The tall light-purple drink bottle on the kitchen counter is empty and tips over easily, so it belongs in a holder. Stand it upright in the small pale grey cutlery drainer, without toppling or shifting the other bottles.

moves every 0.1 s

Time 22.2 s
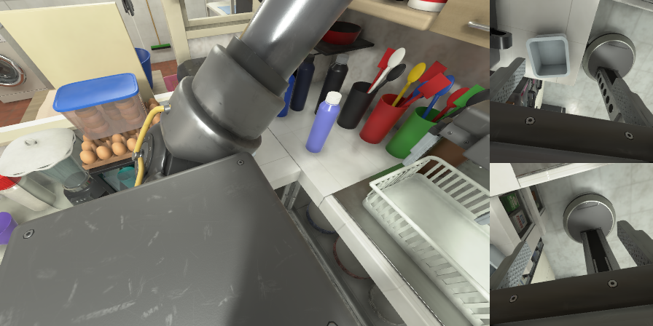C550 R583567292500600500540500408110e573483226 L518567372500600500540500408110e539479313 E566550

hold
E490498
E464494
E431488
E404483
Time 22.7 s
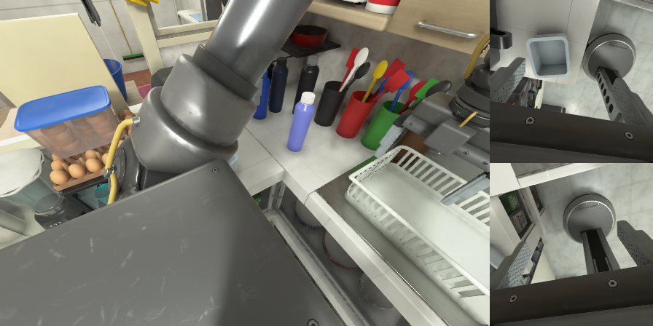C548 R572568305500600500555500416110e573483238 L494568373500600500555500417110e524480318 E556549

E393481
E405483
E435489
hold
hold
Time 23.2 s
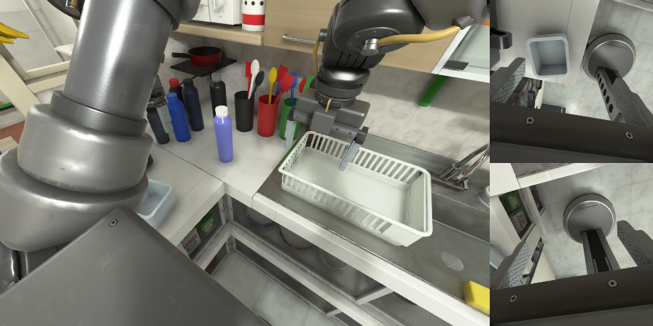C545 R538569326500600500583500444110e564484264 L440569358500600500583500444110e489481319 E534545

hold
hold
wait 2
L503503505503500498500
L506508512506501496500
L510514522510502493500
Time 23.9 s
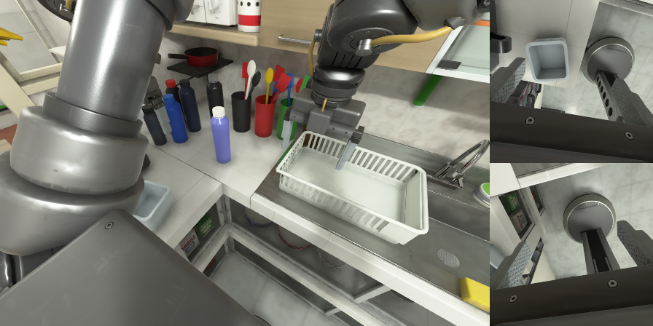C544 R537569326500600500583500445110e564485264 L440571359502600504583500445110e487481320 E533545

L513518529513502490500
L516521534515502488500
L517522537516502488500
L517522537517503488500
L518521537518503488500
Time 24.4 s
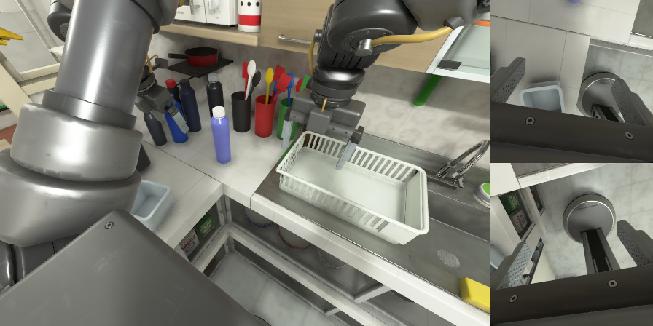C544 R537569326500600500583500445110e564484264 L447580375520594526581499441110e479484329 E533545

L518521537518503487500e471512525
L517521537517502487500e469515526
L516520536517502487500e468518527
L515518533516502488500e470521526
L512514526513502491500e476519522
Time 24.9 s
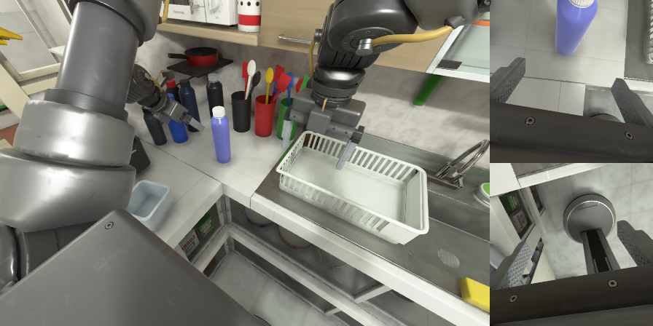C544 R537569326500600500583500445110e564484264 L455590392540578549578499438110e465492341 E533545

L509510519510501494500e482515516
L505505509
L503501503502500498500
hold
hold
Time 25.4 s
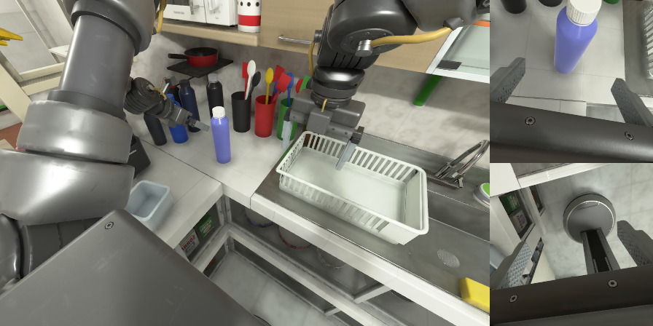C544 R537569326500600500583500445110e564485265 L457593397545571555578500437110e460496345 E533545

hold
L505505506
L511510512
L519517522
L525522530
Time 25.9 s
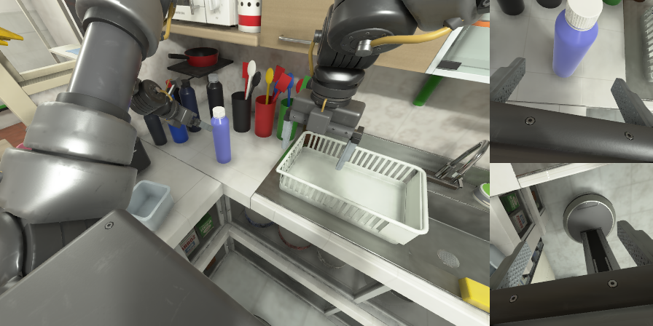C544 R537569326500600500583500445110e564485265 L461596402545571555578499437110e464500348 E533545

L530527535
L531528536
L528524533
L522520527
L516514520
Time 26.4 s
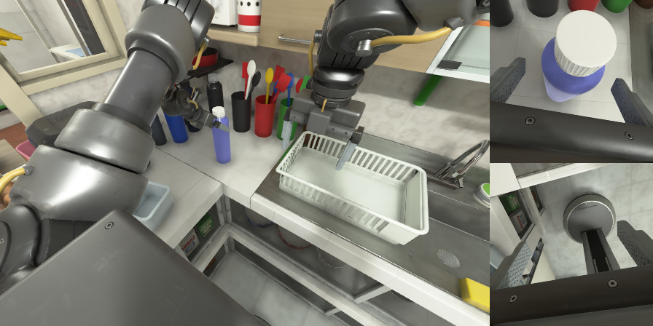C544 R537569326500600500583500445110e564485264 L474608417545571554578499437110e473513353 E533545

L511509513501500500462
L506504507
L502502503
hold
L500500500
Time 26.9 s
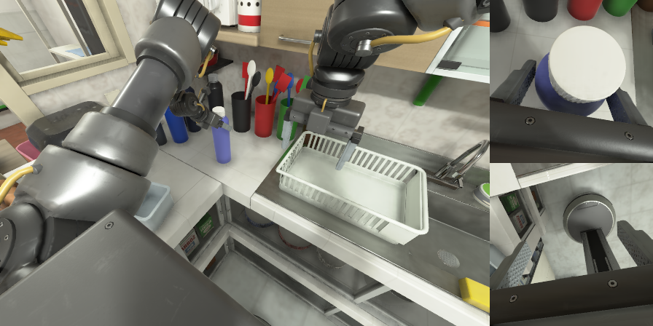C544 R537569326500600500583500445110e564485264 L477611422545570555577500437079e475517354 E533545

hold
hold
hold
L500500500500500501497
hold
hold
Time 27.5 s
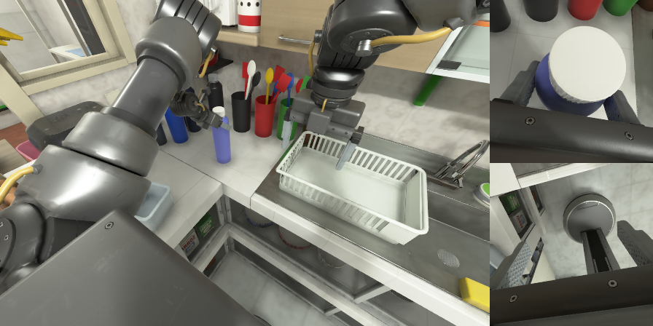C544 R537569326500600500583500445110e564485264 L477611422545571555578500437074e475516354 E533545

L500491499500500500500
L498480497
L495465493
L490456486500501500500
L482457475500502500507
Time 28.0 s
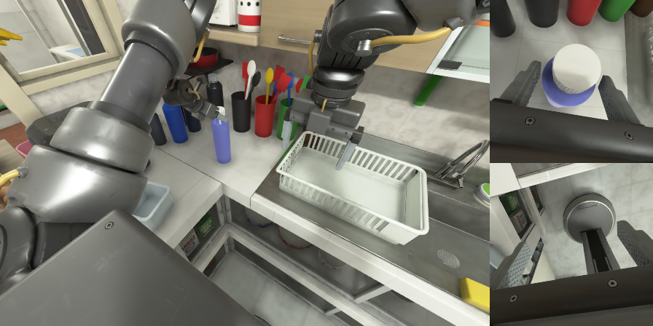C544 R537569326500600500583500445110e564485264 L475598418545571555577500436074e474508350 E533545

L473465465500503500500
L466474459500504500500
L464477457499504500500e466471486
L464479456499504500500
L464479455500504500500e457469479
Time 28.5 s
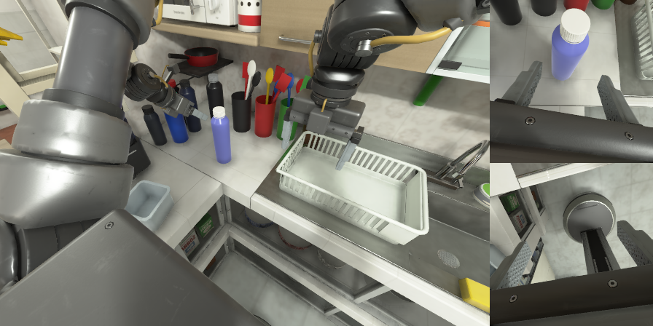C544 R537569326500600500583500445110e564485264 L459585398548571552574500432071e462492342 E533545

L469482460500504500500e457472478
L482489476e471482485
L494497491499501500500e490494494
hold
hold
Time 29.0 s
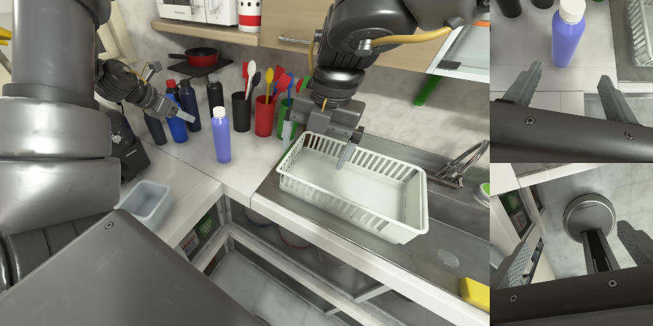C544 R537569326500600500583500445110e564484264 L453581390549571551572500430071e451485336 E533545

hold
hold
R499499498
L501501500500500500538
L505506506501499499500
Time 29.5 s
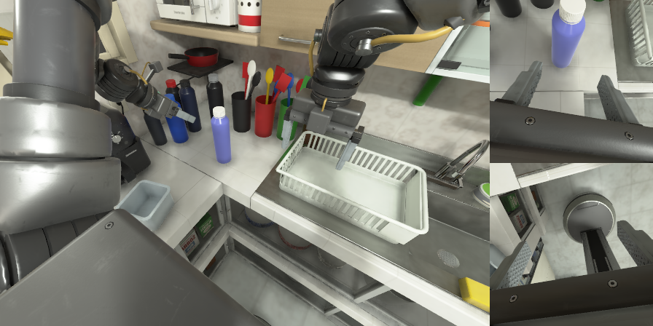C544 R537569326500600500583500445110e564484265 L453582391549571551572500430075e451485337 E533545

L512513514
L519522524502498498500
L525529531503497498500
L528534536503496497500
L530535538504496497500
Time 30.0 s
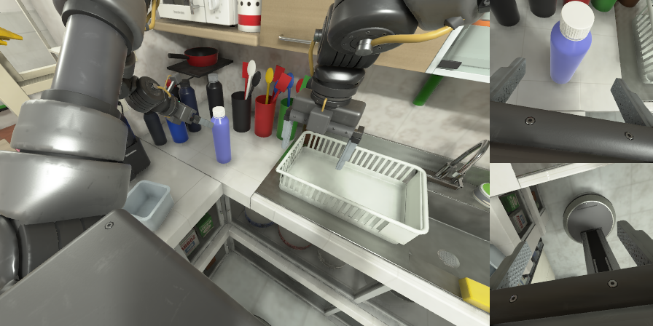C544 R537569326500600500583500445110e564484264 L463594404549567555575500433109e457496345 E533545

L531536538503497497500
L530535536503498498500e530543521
L527532532e530541517
L524527526
L518519519
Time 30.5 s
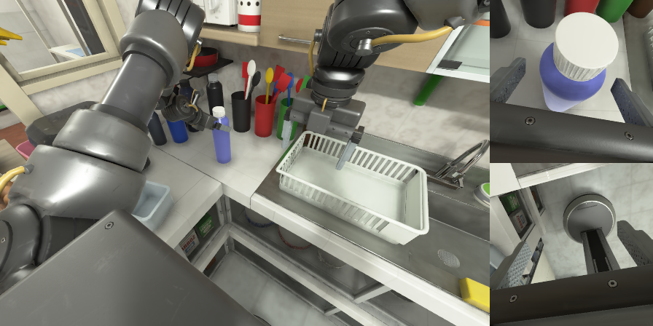C544 R537569326500600500583500445110e564484264 L476610419550564558576500435109e468514355 E533545

L511512512500499500462
L505506506
hold
hold
hold
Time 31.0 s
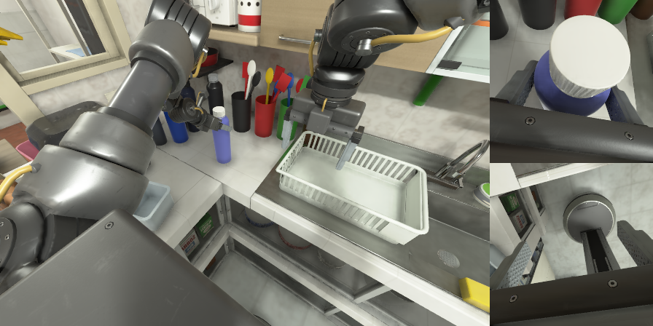C544 R537569326500600500583500445110e564484264 L478612422549564559577500436074e471518356 E533545

hold
hold
hold
L500491499500501500497
L499480498
L495465494
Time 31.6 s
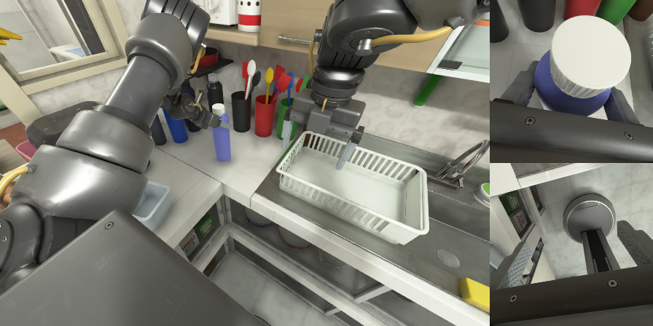C545 R537569326500600500583500445110e564484264 L478608421550564558576500435073e470515355 E533545

L490456486
L481457475501502500500
L473464464500503500500
L466473458500504500500
L464476456500504499500e462471485
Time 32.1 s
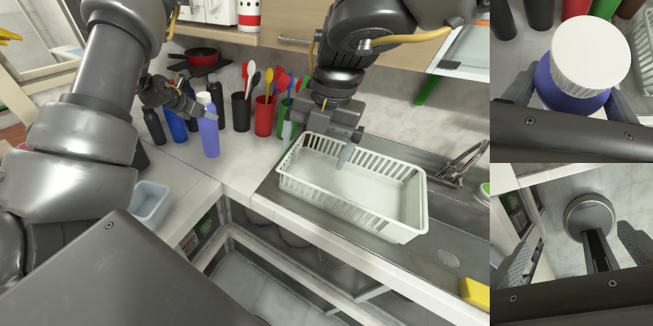C544 R537569326500600500583500445110e564484264 L466590407551564557574501432073e463499348 E533545

L463479456500504499500e450468480
L464479455500504499500e449469477
L464478454500504500500e447469471
L464480453500505500500e448471467
L464484453500505500500e451478469
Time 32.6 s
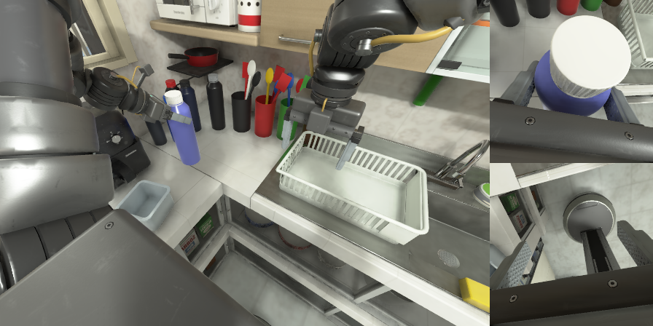C544 R537569326500600500583500445110e564484264 L449580386555564553569500428073e440485335 E533545

L463490452500505500500e456486473
L462495452499504500500e460491476
L462499453499504500500e462496479
L462501452500504500500e465500483
L462501452500505500500
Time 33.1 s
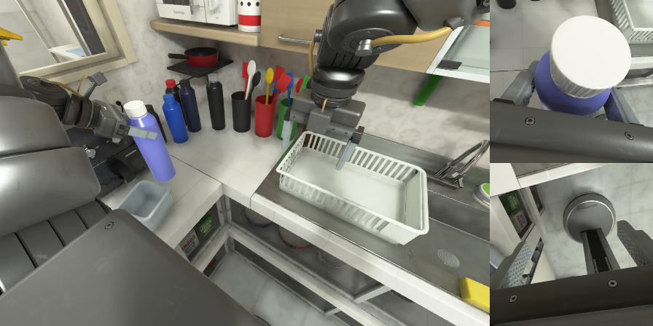C544 R537569326500600500583500445110e564484264 L431578363559564550564500423073e421480324 E533545

L462501453500505500500
L465500456500504500500
L472501464500503500500
L480501474499502500500
L490500487
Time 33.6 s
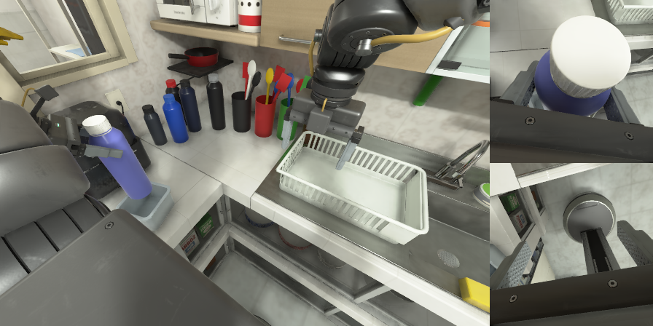C544 R537569326500600500583500445110e565485265 L417578346562564546560500420073e408481316 E533545

L497500495
hold
hold
hold
L499508500
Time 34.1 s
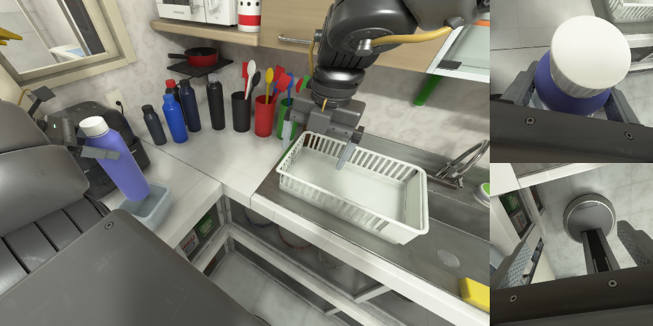C544 R537569326500600500583500445110e564484264 L417579345561564546560500420073e407481315 E533545

L499519501
L499534501
L499545501
L499553501e473546527
L499552500e474549526
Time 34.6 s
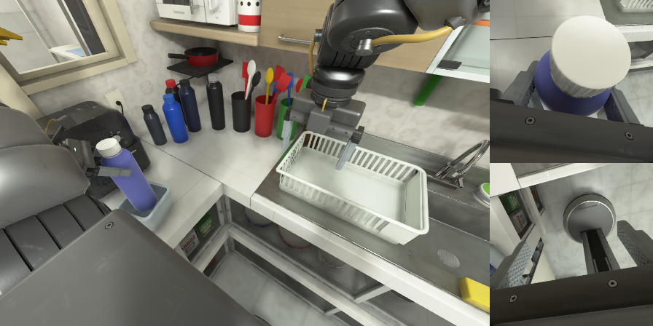C544 R537569326500600500583500445110e564484264 L416598346562564546560500420073e397495323 E533545

L500543499
L500531499
L501521498
L501513498
L501507499
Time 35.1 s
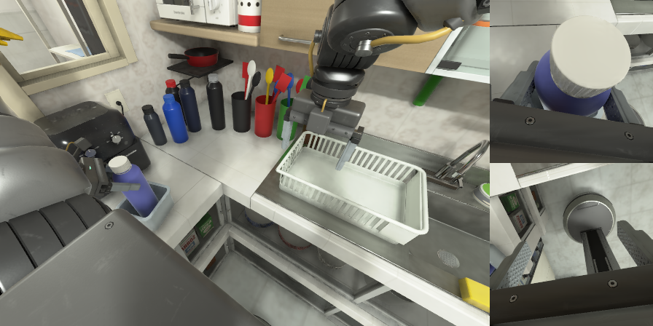C544 R537569326500600500583500445110e564485264 L416611346562564546560500420073e389509329 E533545

hold
L500500500
hold
hold
L500500499500500500530
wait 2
